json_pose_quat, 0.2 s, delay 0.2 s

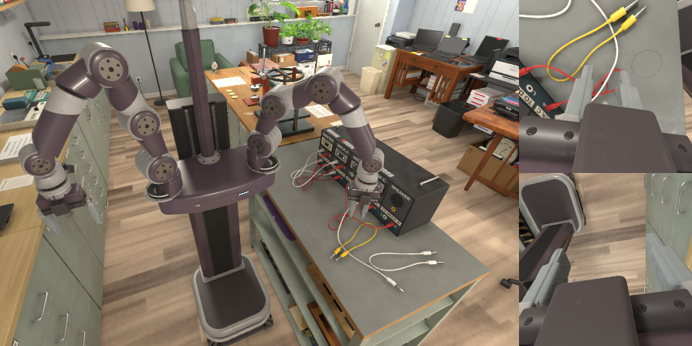R 150 -435 302, 0 0 -100, 0 -100 0, 94. L 349 425 184, 4 -3 -100, -53 -85 0, 30. Base. Camera 831 -154 889, -73 30 -62, 39 92 0
{"right": {"position": [0.150, -0.435, 0.302], "rotation": [0.000, -1.000, 0.000, 0.000], "gripper": 0.094}, "left": {"position": [0.349, 0.425, 0.184], "rotation": [0.009, 0.961, -0.275, 0.021], "gripper": 0.030}, "base": [0.000, 0.000, 0.000]}

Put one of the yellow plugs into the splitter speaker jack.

{"right": {"position": [0.150, -0.435, 0.303]}, "left": {"position": [0.357, 0.399, 0.115], "rotation": [0.054, 0.876, -0.469, 0.095]}}
